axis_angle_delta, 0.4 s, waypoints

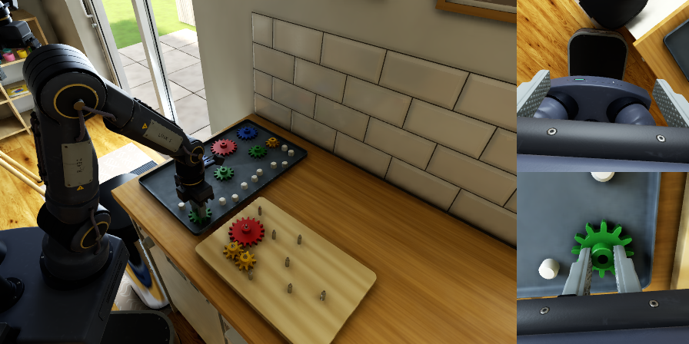R 214 -431 940, -1 0 -100, -71 -71 0, 22. L 378 -16 1286, 0 0 -100, 0 -100 0, 110. Base. Camera -381 -611 1627, 74 1 -67, -1 -100 -2

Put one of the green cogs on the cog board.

right position: -0.4 -0.9 4.5; rotation: -0.76 -0.62 0.21 0.1; gripper: 0.0
left position: 0.0 0.0 0.0; rotation: -0.67 -0.74 0.03 0.1
base: 0.0 0.0 0.0
